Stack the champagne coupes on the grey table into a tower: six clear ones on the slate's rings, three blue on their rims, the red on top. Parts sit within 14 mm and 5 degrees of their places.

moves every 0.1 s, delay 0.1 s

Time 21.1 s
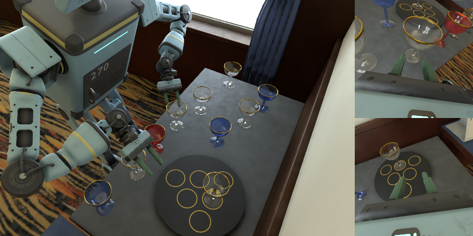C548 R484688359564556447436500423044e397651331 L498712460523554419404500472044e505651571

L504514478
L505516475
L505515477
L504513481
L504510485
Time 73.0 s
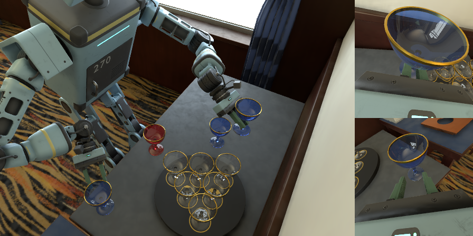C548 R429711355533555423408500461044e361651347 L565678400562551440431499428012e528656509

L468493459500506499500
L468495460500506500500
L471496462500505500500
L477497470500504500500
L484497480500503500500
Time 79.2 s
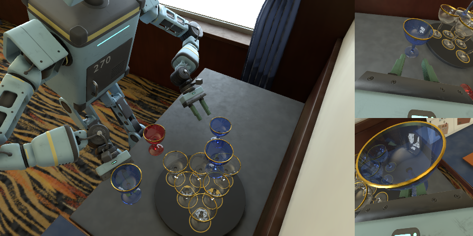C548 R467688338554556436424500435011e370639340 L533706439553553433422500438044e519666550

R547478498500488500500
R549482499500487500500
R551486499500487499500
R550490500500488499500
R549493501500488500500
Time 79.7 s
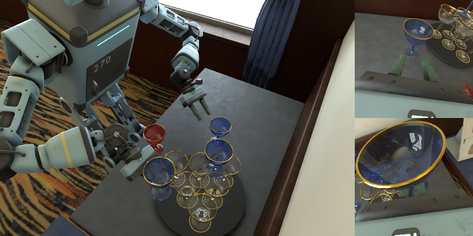C548 R493677336567556451441500420011e384639338 L533706439553553433422500438044e519666550

R545496501500489500500e530497501
R535498500500491499500
R523500500500494499500
R511502500500497500500
hold
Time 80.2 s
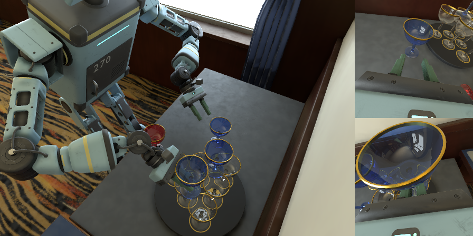C548 R514675336575555464456500410011e398639339 L534707439553553434422500438044e519665550

hold
R499500501
R500501501
R506506504
R513511507
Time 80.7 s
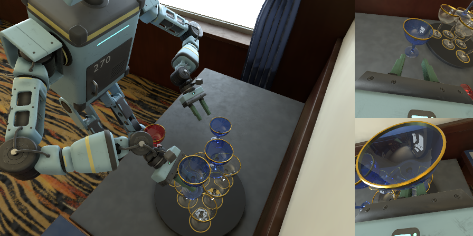C548 R515675337575555464457500410011e399639339 L533706439553553433422500438044e519665550

R517517509
R516519509
R512518507
R507514504
R503511502 L500500500
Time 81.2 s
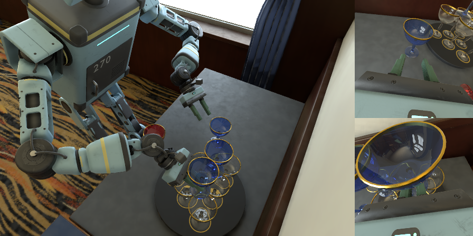C548 R522683340575556464457500410011e407645342 L534707439553553434422500438044e519666550

R502508502
R501504501
hold
hold
R500502500500500500532
hold
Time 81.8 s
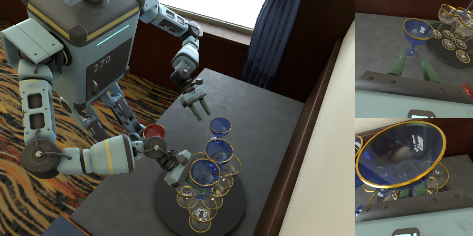C548 R524687341575555464457500410011e408647343 L534706439553553433422500438044e519665550

hold
hold
hold
hold
R495496502 L502503497
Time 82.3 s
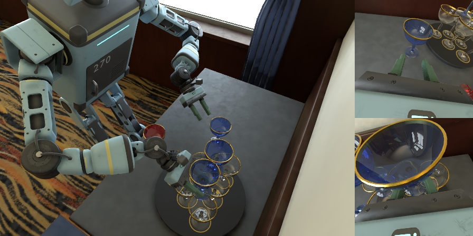C548 R524688341575555464457500410043e408647343 L534707439553553433422500438044e519666550

R487491506 L507508491
R478486509499500501500 L512513484
R470483514 L516518478
R462485517500498500500 L519521475
R456493519501497500500 L519520475
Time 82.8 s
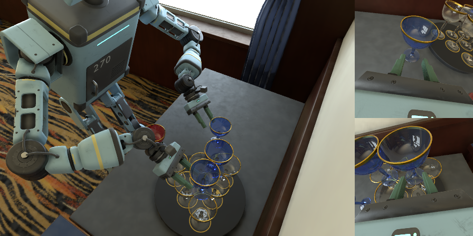C548 R513681347575555464457499410043e401644341 L540713431552553433422500438044e519668543

R452501520500496500500 L517517478
R452507522500495500500 L514515481
R453513523500494500500 L512512485
R455518523501494500500 L509509489
R457522525501494500500 L506506493501500500464
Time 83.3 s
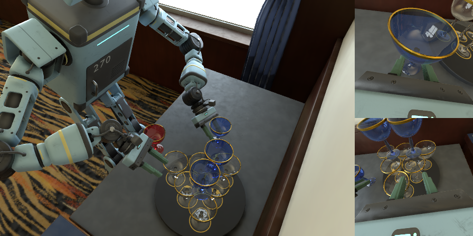C548 R490683357578555470464499407043e379641339 L547721421552553433422500438044e518671531

R460524526500494500500 L503503496
R463526529500494500500 L502501498
R466528531500494500500
R469529534500494500500 L500500500
R473528537501494500500e494513506
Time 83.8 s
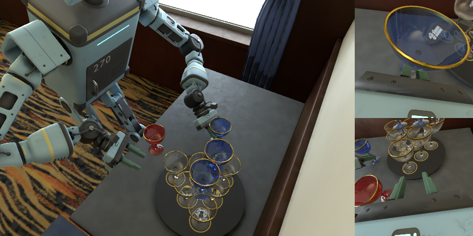C548 R467699373581555480476499403043e364642342 L549723419552554434422500438012e518671528

R481525542501494500500
R490521546500493500500
R497517549500494500500
R504512549500495500500
R508506541500496500500
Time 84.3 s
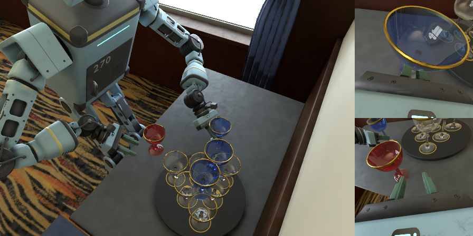C548 R460710395582555489486500401043e366655347 L549723419552554434422500438012e519672529

R508502530500497500500
R506501518500498500500
R503501507
hold
hold
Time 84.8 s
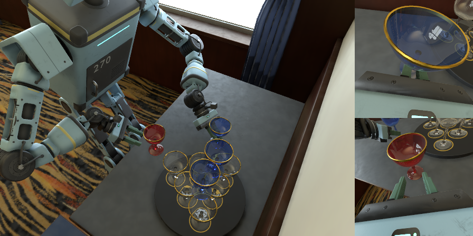C548 R463712410583555492491499400043e373667353 L549723419552554434422500438012e519672529

L498490499
L495479498
R500499500 L490467495
L483461491499501500500
L478457487499502500500
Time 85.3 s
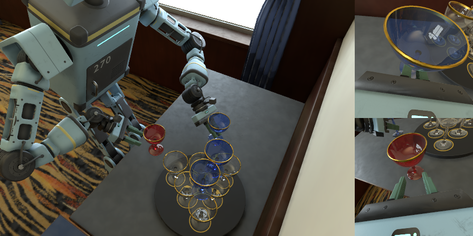C548 R464712410583555493491500400043e373667353 L546713417552554434421500438012e521669529

L475459486500502500500
L474461484501502500500
L472461482500502500500
L472463479500503500500
L471466476500503500500
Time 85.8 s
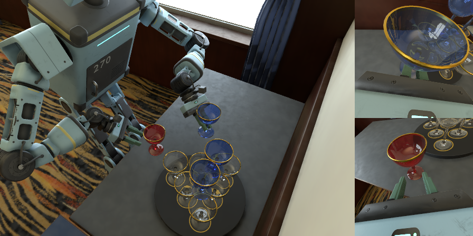C548 R464712410583555492491500400043e373667353 L532691409550553432419500441012e524664521

L471470471500502500500
L472474467500502499500
L473479463500503499500
L475486460500503500500
L477491459500503500500
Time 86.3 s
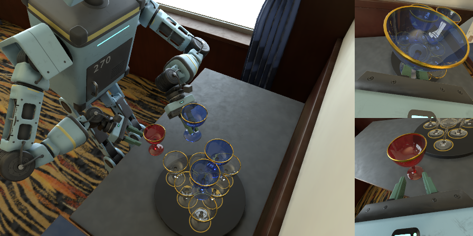C548 R463712410583555492491500400043e373667353 L518678393547553430417500445012e523660501

L480495462
L485497470499502500500
L490499479
L495500490
hold
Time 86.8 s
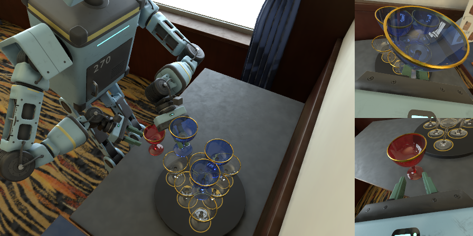C548 R463712410583555492491500400043e373667353 L509675374544553428415500448012e516658483

hold
hold
L504505492
L508511483
L509517478
L509520480
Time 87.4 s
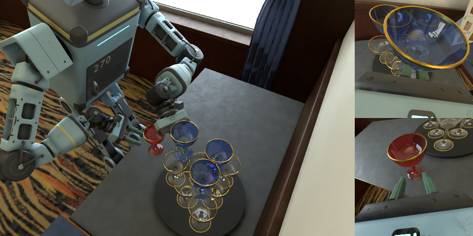C548 R463712410583555492491500400043e373667353 L510677372544553428415500448012e514657481

L507519485
L505516490
L502512494
L501509497
L500505499
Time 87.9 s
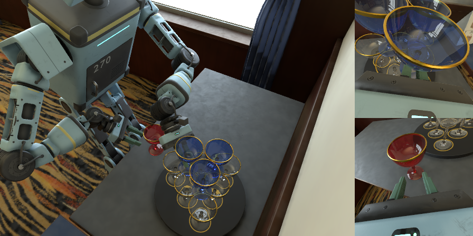C548 R463712410583555492491500400043e373667353 L514687363544553428415500448012e509659476

hold
hold
hold
L500500500500500500532
hold
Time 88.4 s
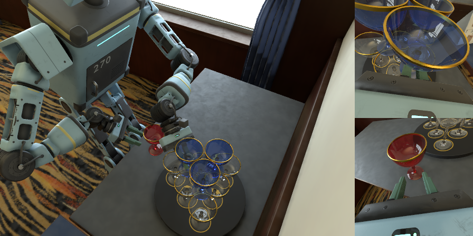C548 R463712410583555493491500400043e373667353 L514689363544553428415500448013e509659476

hold
hold
hold
hold
R504503500 L497496505
R511508500 L493491513
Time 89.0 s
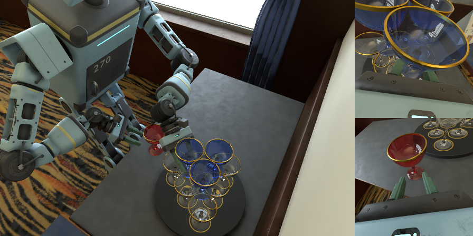C548 R464712410583555493491500400043e373667353 L514688363544553428415500448044e509659476

R519512499 L490487522
R524516498e520507503 L487484530
R525517499 L491487537500501501500
R523516499 L501496544501501501500
R518513499 L513505547501502500500
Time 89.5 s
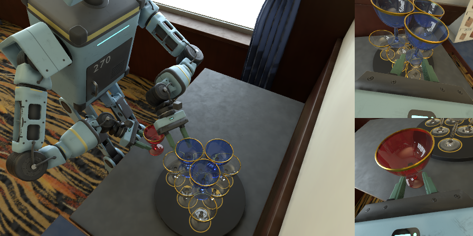C548 R475719409583555492491500400043e381670354 L509681378543553427414499449044e515660485

R514509499 L523508546501502500500
R510506499500500500464 L530509545501502501500
R506504499 L532508542501502501500
L534508541501502500500
L535507541501502500500
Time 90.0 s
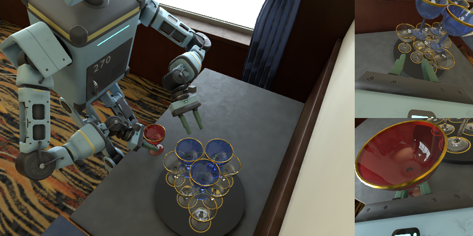C548 R481723408583555493491500400025e386673356 L520685400540555427413500451044e525660511

L535506539501502500500
L535505538500502501500
L529504532500502501500
L521503524
L512502513
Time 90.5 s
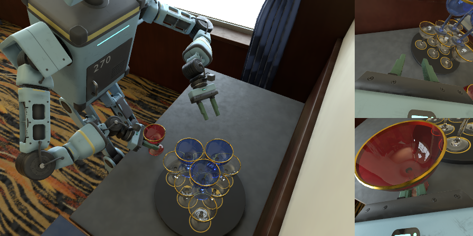C548 R481723408583555492491500400012e386673356 L540688422537556426411499455044e530653537

L505501505
hold
L500500500
hold
R501494500
R502483499
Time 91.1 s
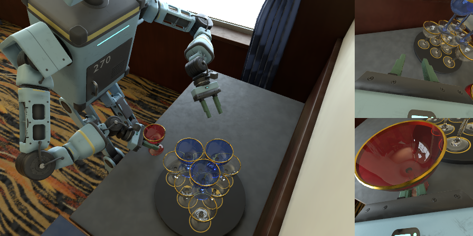C548 R481723408583555492491500400012e386673356 L542688425537556426411500455044e530651541

R507470498500501500500
R512458497
R515452497500502500500
R517450496500503500500
R519450495500504500500
